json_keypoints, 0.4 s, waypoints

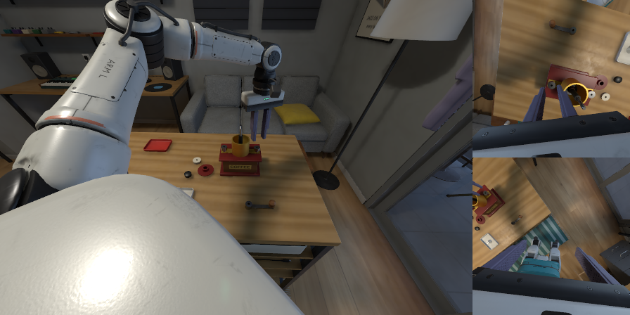R 370 -40 435, 0 0 -100, 0 -100 0, 128. L 529 369 168, 0 0 -100, -92 38 0, 31. Base. Head 47 42. Camera 127 61 507, 51 54 -67, 73 -68 0
{"right": {"points": [369.8, -40.0, 554.9, 369.8, 34.1, 435.0, 369.8, -113.9, 434.9]}, "left": {"points": [528.0, 368.9, 287.7, 505.0, 378.4, 167.6, 552.0, 359.1, 167.9]}, "base": [0.0, 0.0, 0.000], "head": [0.821, 0.732]}

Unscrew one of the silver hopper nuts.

{"right": {"points": [370.6, -40.0, 554.9, 370.5, 34.0, 434.9, 370.5, -114.0, 434.9]}, "left": {"points": [527.8, 370.0, 241.9, 504.6, 379.6, 121.9, 551.5, 360.2, 122.0]}, "base": [0.0, 0.0, -0.001]}
